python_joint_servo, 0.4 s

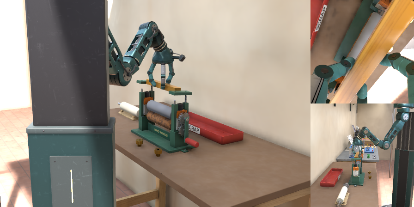R joints 32 29 102 -17 -95 -159, 468 -284 253, 0 0 -100, -50 87 0, 50, tips 0 -23 157, 33 19 152, -33 19 152. Torso joints 782. Base. Camera -1206 -201 574, 97 -3 -24, -3 -100 1
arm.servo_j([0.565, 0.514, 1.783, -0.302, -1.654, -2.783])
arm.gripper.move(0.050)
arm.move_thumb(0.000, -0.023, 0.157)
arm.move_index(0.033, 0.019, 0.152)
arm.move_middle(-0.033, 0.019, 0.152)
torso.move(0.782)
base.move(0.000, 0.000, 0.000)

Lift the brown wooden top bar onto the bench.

arm.servo_j([0.564, 0.521, 1.794, -0.303, -1.670, -2.788])
arm.gripper.move(0.035)
arm.move_thumb(0.000, 0.013, 0.140)
arm.move_index(0.015, 0.009, 0.146)
arm.move_middle(-0.017, 0.010, 0.146)
base.move(0.000, 0.000, 0.001)
